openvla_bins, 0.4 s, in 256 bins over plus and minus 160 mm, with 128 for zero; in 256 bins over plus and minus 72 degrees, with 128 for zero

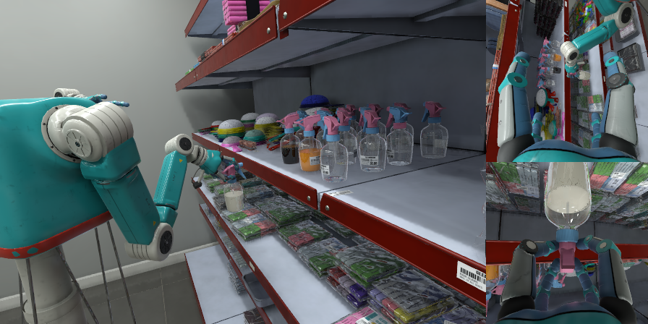R -39 34 990, 73 37 57, -15 -74 66, 27, tips 0 -24 122, 27 0 122, 0 17 122, -20 0 123. L -456 -162 976, 88 35 -31, -47 62 -63, 126, tips 0 73 123, 73 0 123, 0 -73 123, -73 0 123. Camera 599, -11 -97 -22

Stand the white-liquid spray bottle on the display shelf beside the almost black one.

119 55 130 129 134 130 26 128 128 128 128 128 128 128 128 128 128 128 128 128 128 128 128 128 128 255 128 128 128 128 128 128 128 128 128 128 128 128
